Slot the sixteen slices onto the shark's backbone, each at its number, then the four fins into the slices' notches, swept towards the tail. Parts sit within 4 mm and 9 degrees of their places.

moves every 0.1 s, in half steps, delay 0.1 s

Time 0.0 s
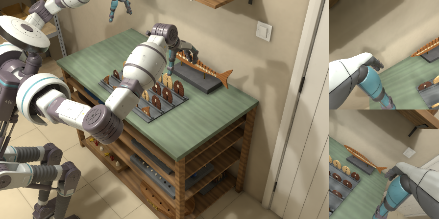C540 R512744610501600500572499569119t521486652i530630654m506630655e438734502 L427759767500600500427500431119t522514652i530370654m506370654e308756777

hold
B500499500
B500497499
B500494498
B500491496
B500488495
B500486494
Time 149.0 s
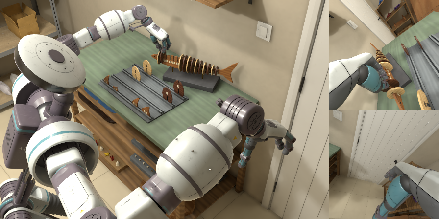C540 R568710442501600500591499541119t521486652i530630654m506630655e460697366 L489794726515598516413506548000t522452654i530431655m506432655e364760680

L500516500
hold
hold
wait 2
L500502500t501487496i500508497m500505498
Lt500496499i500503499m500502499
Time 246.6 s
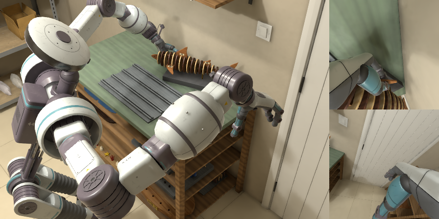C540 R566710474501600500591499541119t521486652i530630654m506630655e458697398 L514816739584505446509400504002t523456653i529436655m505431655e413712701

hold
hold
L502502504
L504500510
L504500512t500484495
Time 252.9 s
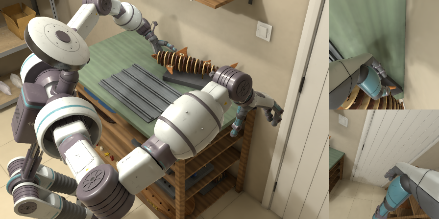C540 R566710474501600500591499541119t521486652i530630654m506630655e458697398 L504814748587509452514401507032t522468653i530416655m505415655e408710702

L486424522
L488428520
L490444514
L496462508
L498476506
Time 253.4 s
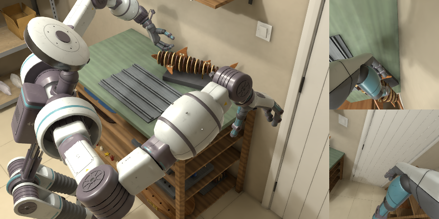C540 R566710474501600500591499541119t521486652i530630654m506630655e458697398 L501796753587509452514401507032t522468653i530416655m505416655e405700700

hold
hold
hold
L500500500
hold
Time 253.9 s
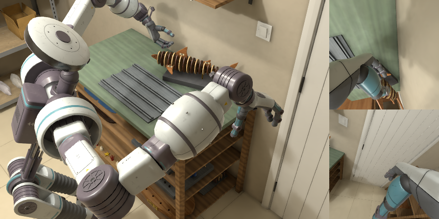C540 R566710474501600500591499541119t521486652i530630654m506630655e458697398 L501793754587509452514401507032t522468653i530416655m505416655e404698700

hold
hold
hold
hold
hold
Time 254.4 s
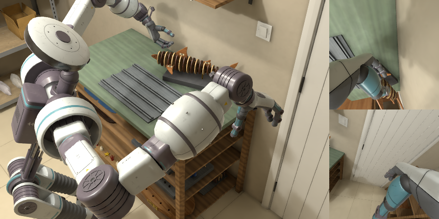C540 R566710474501600500591499541119t521486652i530630654m506630655e458697398 L501793754587509452514401507032t522468653i530416655m505416655e404698700

hold
hold
hold
hold
hold
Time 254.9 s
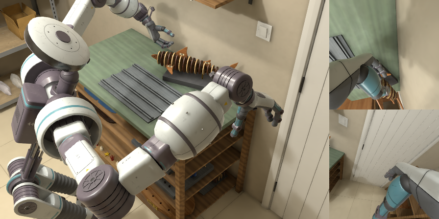C540 R566710474501600500591499541119t521486652i530630654m506630655e458697398 L501793754587509452514401507032t522468653i530416655m505416655e404698700

done
